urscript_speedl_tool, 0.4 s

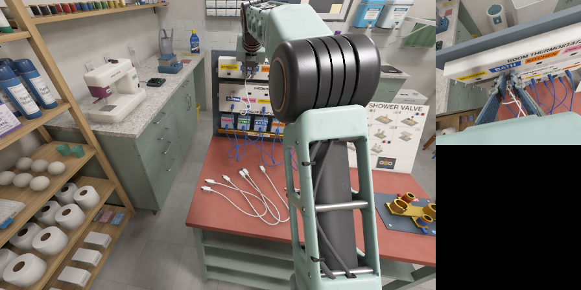R 125 252 751, 11 73 67, 99 1 -17, 13. Base. Camera 636, 0 64 77, 100 0 0

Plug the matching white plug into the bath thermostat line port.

speedl(in_tool([-0.001, 0.001, -0.003, 0.00, -0.02, 0.00]), a=5)
rq_move(212)
set_base([0.000, 0.000, 0.000])
